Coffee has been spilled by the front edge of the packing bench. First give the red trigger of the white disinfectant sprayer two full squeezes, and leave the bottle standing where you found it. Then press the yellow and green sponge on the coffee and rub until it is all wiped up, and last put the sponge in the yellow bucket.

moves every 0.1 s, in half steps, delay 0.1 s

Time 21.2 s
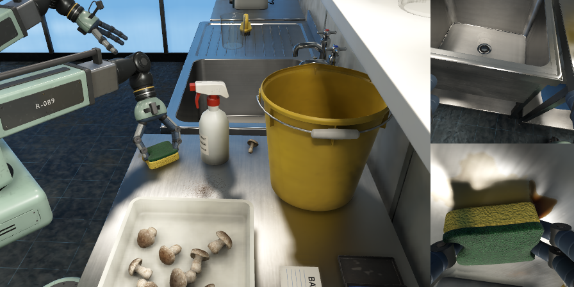C533 R461655477525586456586501550067t500452645i512537646m488537646e431599482 L417610571575566497502493400126t500575645i512426647m488426647e361574551

R513500561
R505500524
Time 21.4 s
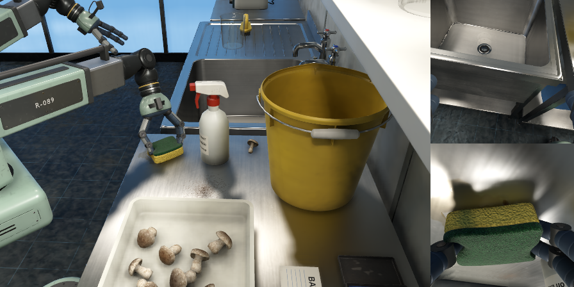C533 R463654484525586456586501550067t500452645i512537646m488537646e434599488 L417610571575566497502493400126t500575645i512426647m488426647e361574551

R498502486
R496502447
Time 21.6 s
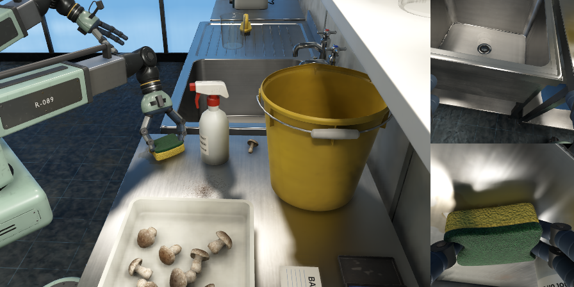C533 R463654486525586456586501550067t500452645i512537646m488537646e434599492 L417610571575566497502493400126t500575645i512426647m488426647e361574551

R493502423
R489502422
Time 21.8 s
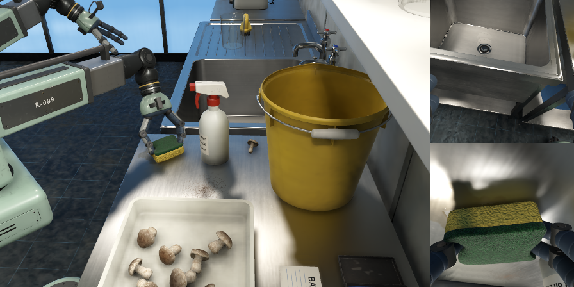C533 R463655481525586457586500551067t500452645i512537646m488537646e434599489 L417610571575566497502493400126t500575645i512426647m488426647e361574551

R485500438
R483500476
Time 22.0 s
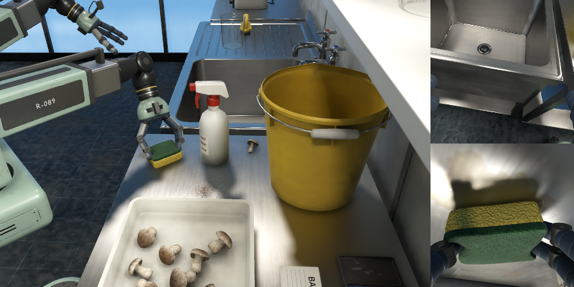C533 R462655475525587457586500551067t500453645i512537646m488537646e432599482 L417610571575566497502493400126t500575645i512426647m488426647e361574551

R481500514
R482502553
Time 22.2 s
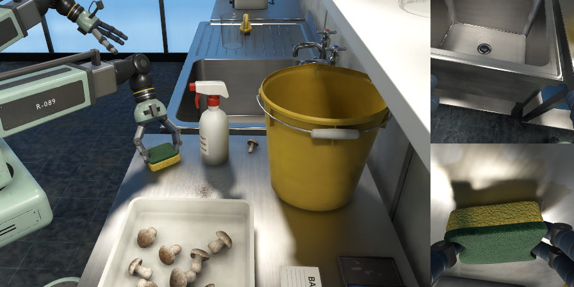C533 R460654473525587457586500551067t500453645i512537647m488537646e431599479 L417610571575566497502493400126t500575645i512426647m488426647e361574551

R482502578
R483502580
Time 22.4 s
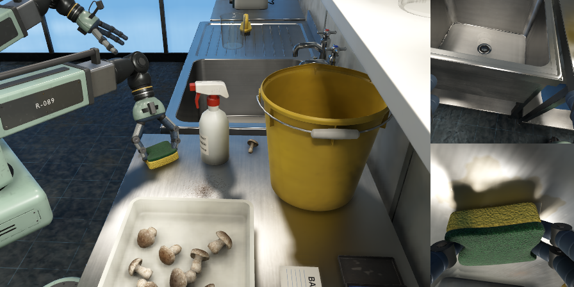C533 R459654477525586456586500550067t500453645i512537647m488537646e430599482 L417610571575566497502493400126t500575645i512426647m488426647e361574551

R482502563
R478502527
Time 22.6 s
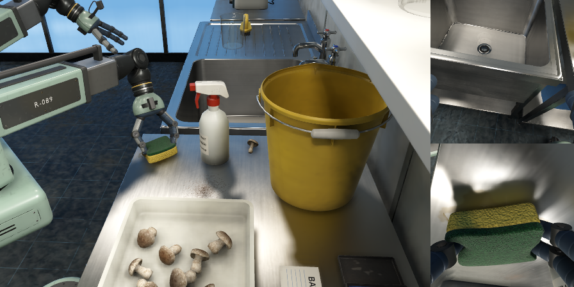C533 R457654484525586456586500550067t500453645i512537647m488537646e429599488 L417610571575566497502493400126t500575645i512426647m488426647e361574551

R476500488
R471500450
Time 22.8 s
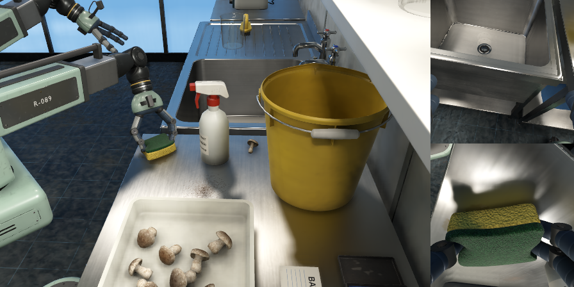C533 R456655486525586456586500551067t500453645i512537647m488537646e428599492 L417610571575566497502493400126t500575645i512426647m488426647e361574551

R469500426
R468502424
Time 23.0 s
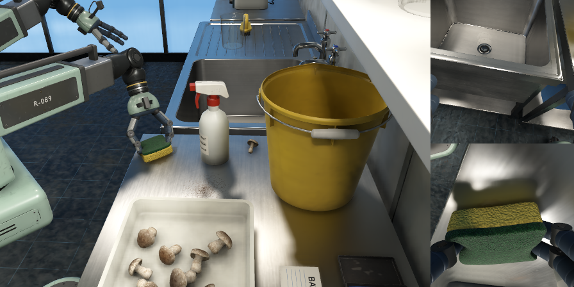C533 R453654482525586457586500551067t500453645i512537647m488537646e426599489 L417610571575566497502493400126t500575645i512426647m488426647e361574551

R471502435
R480502460
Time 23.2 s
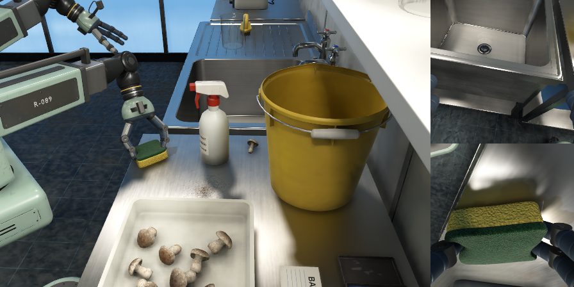C533 R450654476525587457586500551067t500453645i512537647m488537646e423599482 L417610571575566497502493400126t500575645i512426647m488426647e361574551

hold
hold
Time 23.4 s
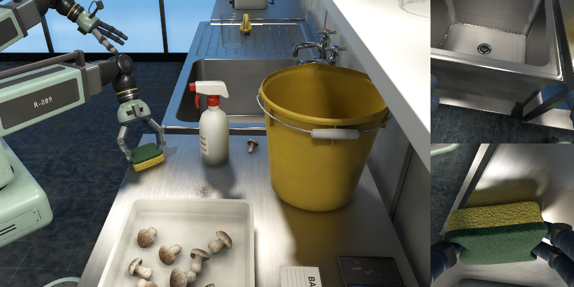C533 R449655473525587457586500551067t500453645i512537647m488537646e421599478 L417610571575566497502493400126t500575645i512426647m488426647e361574551

hold
hold
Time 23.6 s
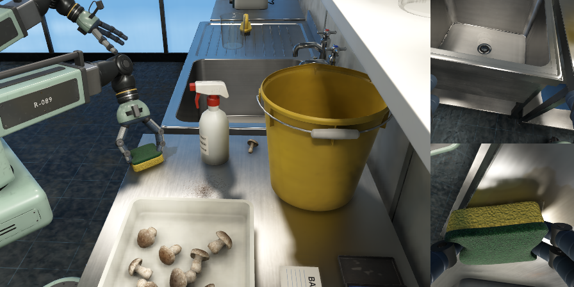C533 R449655472525587457586500551067t500453645i512538647m488537646e421599477 L417610571575566497502493400126t500575645i512426647m488426647e361574551

R503478495
R508456492502502501500
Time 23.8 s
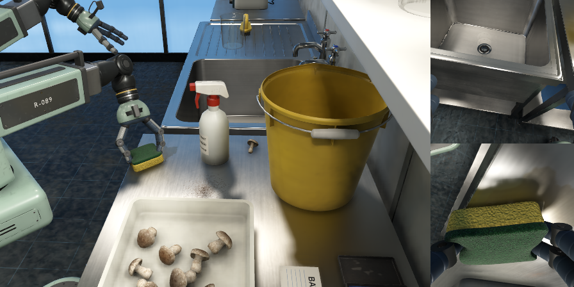C533 R449655472525587457586500551067t500453645i512538647m488537646e421599477 L417610571575566497502493400126t500575645i512426647m488426647e361574551

R527438478508506500500
R547430462513510501500
